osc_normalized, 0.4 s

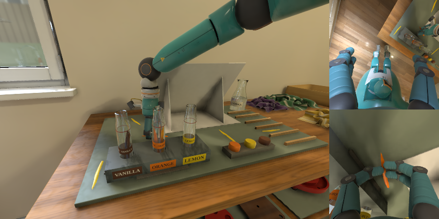R 495 -328 28, -5 7 -100, 59 -81 -8, 0, tips 0 -9 130, 12 7 130, -12 10 130. L 439 -21 429, 1 0 -100, 0 -100 0, 126, tips 0 75 145, 12 -74 147, -12 -74 147. Base. Head -46 21. Camera 173 -67 293, 65 -67 -36, -72 -70 0

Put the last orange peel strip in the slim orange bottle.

[0.001, 0.003, 0.104, 0.066, -0.059, 0.021, 1.00, 0.000, 0.000, 0.000, 0.000, 0.000, 0.000, 0.000, 0.000, 0.000, 0.000, 0.000, 0.000, 0.000, 0.000, 0.000, -1.00, 0.000, 0.000, 0.000, 0.000, 0.000, 0.000, 0.000, 0.000, 0.000, 0.000, 0.000, 0.000, 0.000, 0.000]
